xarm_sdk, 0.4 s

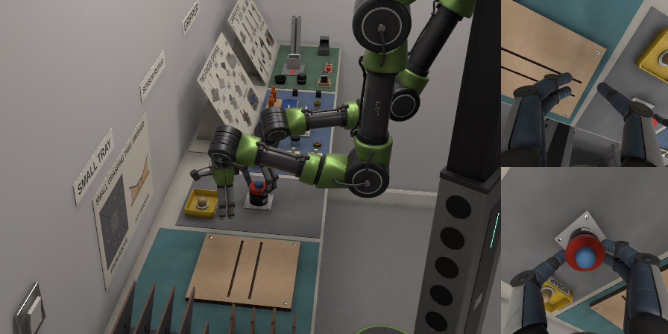R 469 139 58, -6 0 -100, -100 4 6, 47, tips 0 -32 144, 12 32 146, -12 31 146. L 419 350 117, -5 4 -100, 75 -65 -7, 37, tips 0 28 146, 12 -26 146, -12 -27 147. Base. Camera -560 1462 1170, 53 -66 -53, -78 -63 0
right.set_servo_cartesian([469.2, 139.3, 57.5, 176.4, 0.0, -92.4])
right.set_gripper_position(315)
right.move_thumb(0.0, -32.4, 144.4)
right.move_index(11.5, 31.6, 146.0)
right.move_middle(-11.5, 31.2, 146.1)
left.set_servo_cartesian([419.4, 350.2, 116.7, -176.1, 0.2, 49.2])
left.set_gripper_position(251)
left.move_thumb(0.0, 27.7, 145.5)
left.move_index(11.5, -26.4, 146.1)
left.move_middle(-11.5, -26.9, 146.6)
base.move(0.0, 0.0, 0.0)

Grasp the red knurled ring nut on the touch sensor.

right.set_servo_cartesian([468.9, 139.0, 57.7, 176.9, 0.0, -159.2])
right.set_gripper_position(217)
right.move_thumb(0.0, -4.3, 134.7)
right.move_index(11.5, 8.5, 140.2)
right.move_middle(-11.5, 8.6, 139.3)
left.set_servo_cartesian([418.9, 350.5, 116.7, -176.1, 0.1, 49.2])
left.move_thumb(0.0, 27.7, 145.6)
left.move_index(11.5, -26.5, 146.0)
left.move_middle(-11.5, -27.4, 146.5)
base.move(0.1, 0.0, 0.0)
